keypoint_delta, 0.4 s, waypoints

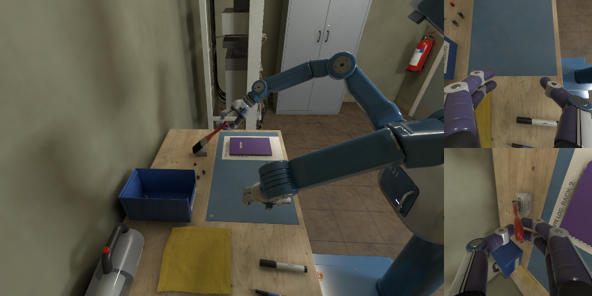R -9 538 942, -73 67 -13, 67 74 6, 6, tips 0 -12 144, 12 12 146, -12 11 146. L 110 535 472, 1 85 53, 99 6 -12, 74, tips 0 46 145, 12 -45 147, -12 -45 146. Camera 683, -2 58 81, 100 3 0

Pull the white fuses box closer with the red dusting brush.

R512494504507507502499497501t500531481i500473486m500471483 L500500500495500500504501499t500500500i500500500m500500500
